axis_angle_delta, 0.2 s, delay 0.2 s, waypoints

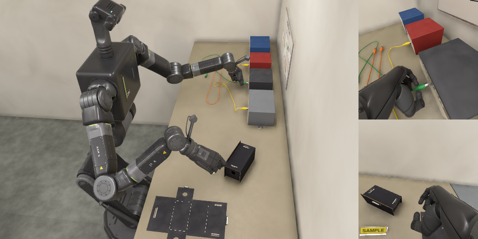R 470 -288 173, 14 40 -91, 94 -34 0, 12, tips 17 28 106, 18 66 107, 6 44 74, -10 40 66, -22 39 60. L 563 508 22, 38 -19 -91, 1 -98 21, 6, tips 17 -32 105, 18 -62 108, 6 -45 64, -10 -42 57, -22 -42 51. Base. Camera 559 -1169 1112, -18 76 -63, 98 18 -7

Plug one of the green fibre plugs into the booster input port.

right position: -0.1 0.0 0.0; rotation: 0.70 -0.69 -0.18 0.1; thumb: 0.0 0.0 0.0; index: 0.0 0.0 0.0; middle: 0.0 0.0 0.0; ring: 0.0 0.0 0.0; little: 0.1 0.0 0.0
left position: -0.6 0.0 0.0; rotation: 0.15 -0.99 0.00 0.4; thumb: 0.0 -0.1 0.0; index: 0.0 -0.1 0.0; middle: 0.0 0.1 0.8; ring: 0.0 0.1 0.5; little: 0.0 0.1 0.3
base: 0.0 0.0 0.0
